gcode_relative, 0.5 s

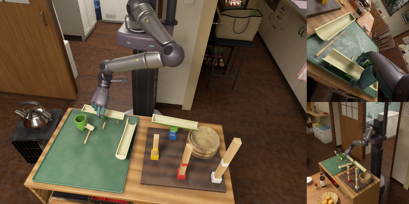R 403 -115 61, 1 -14 -99, 100 6 0, 63, tips 15 8 124, 24 86 125, 7 86 126, -10 40 66, -21 39 60. Base. Camera 1071 245 853, -71 -10 -70, -18 98 4

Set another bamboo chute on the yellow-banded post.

G91 G1 X0.0 Y0.0 Z0.0 A0.0 B0.0 C0.0 S53.0
M100 (thumb) -0.5 5.8 0.0
M100 (index) 0.0 -5.2 0.0
M100 (middle) 0.6 -5.6 0.3
